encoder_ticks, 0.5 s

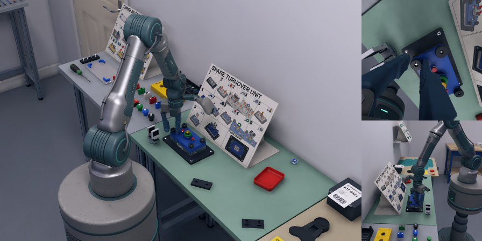R joints -15 36 116 0 28 162, 498 128 928, -1 0 -100, 54 -84 0, 29. Torso joints 260. Base. Camera -745 -1081 2218, 59 56 -58, 68 -74 -2
1874,2462,3363,2049,2369,3895,29,260,0,0,2048

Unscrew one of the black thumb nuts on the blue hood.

1871,2462,3362,2044,2374,3878,0,260,0,0,2048
